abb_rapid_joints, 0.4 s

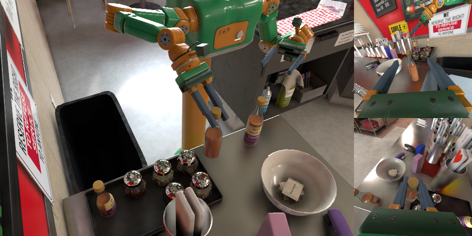R joints -12 111 23 113 -89 40 28, 478 -264 264, 80 18 -57, 21 -98 -1, 25. L joints -8 21 19 142 -86 70 -45, 323 55 213, 46 -89 -7, -89 -45 -12, 80. Torso joints 884. Camera 851 -549 760, -62 29 -73, 43 90 -1
T_ROB_R: MoveAbsJ [-11.6,110.7,23.3,112.7,-89.1,39.9,27.9], vmax, fine, tool0;
T_ROB_R: g_MoveTo 25.1;
T_ROB_L: MoveAbsJ [-8.4,20.6,19.0,141.9,-86.3,69.8,-44.7], vmax, fine, tool0;
T_ROB_L: g_MoveTo 80.0;
Set_torso [883.7];

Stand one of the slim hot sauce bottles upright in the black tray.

T_ROB_R: MoveAbsJ [-10.6,110.4,18.4,100.8,-95.7,43.3,33.7], vmax, fine, tool0;
T_ROB_R: g_MoveTo 0.0;
T_ROB_L: MoveAbsJ [-8.6,20.6,19.1,142.0,-86.3,69.7,-44.7], vmax, fine, tool0;
